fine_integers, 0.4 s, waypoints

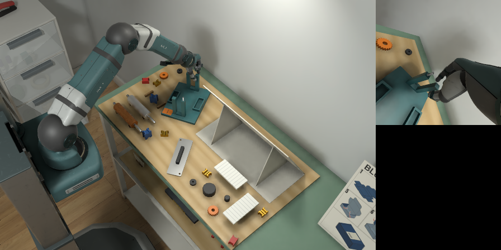R 702 221 120, 12 -18 -98, 82 57 0, 18, tips 15 24 125, 16 70 125, 6 43 74. Base. Camera -35 -896 1467, 32 53 -78, 84 -55 -2
70176,22069,11990,13732,26093,-1479,1759,1505,2396,12473,1556,6972,12518,617,4336,7396,0,0,0

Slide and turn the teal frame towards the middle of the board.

70239,22091,10122,13720,26089,-1440,1745,1497,2399,12477,1532,6973,12494,613,4348,7459,-1,0,1
